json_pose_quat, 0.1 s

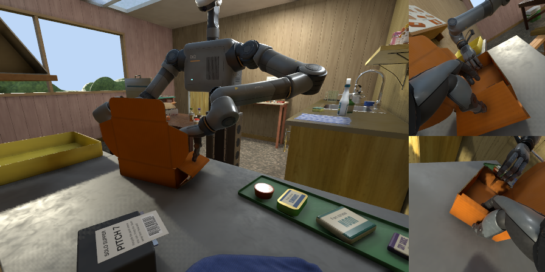R 506 -101 26, -5 -1 -100, -16 99 0, 7, tips 18 45 121, 25 68 124, 6 69 122, -15 69 120. L 465 130 95, -1 -27 -96, -25 93 -26, 58, tips 12 -6 124, 27 -81 125, 6 -81 125, -16 -81 121. Base. Camera 964 527 339, -81 -51 -27, -53 85 1
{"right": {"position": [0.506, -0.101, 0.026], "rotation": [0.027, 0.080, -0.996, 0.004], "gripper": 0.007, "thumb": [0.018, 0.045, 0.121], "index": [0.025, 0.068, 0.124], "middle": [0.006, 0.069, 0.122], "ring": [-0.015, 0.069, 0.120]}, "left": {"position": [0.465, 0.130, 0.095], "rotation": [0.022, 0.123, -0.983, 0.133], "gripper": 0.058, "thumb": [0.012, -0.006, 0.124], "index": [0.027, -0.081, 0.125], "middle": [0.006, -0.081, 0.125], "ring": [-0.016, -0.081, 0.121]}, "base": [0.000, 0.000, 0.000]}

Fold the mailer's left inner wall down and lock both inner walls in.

{"right": {"position": [0.509, -0.100, 0.024], "rotation": [0.025, 0.078, -0.997, 0.003], "gripper": 0.000, "thumb": [0.022, 0.066, 0.110], "index": [0.023, 0.046, 0.116], "middle": [0.006, 0.063, 0.120], "ring": [-0.015, 0.063, 0.118]}, "left": {"position": [0.465, 0.131, 0.092], "rotation": [0.021, 0.122, -0.982, 0.142], "gripper": 0.054, "thumb": [0.011, -0.011, 0.124], "middle": [0.006, -0.081, 0.124]}, "base": [0.000, 0.000, 0.001]}
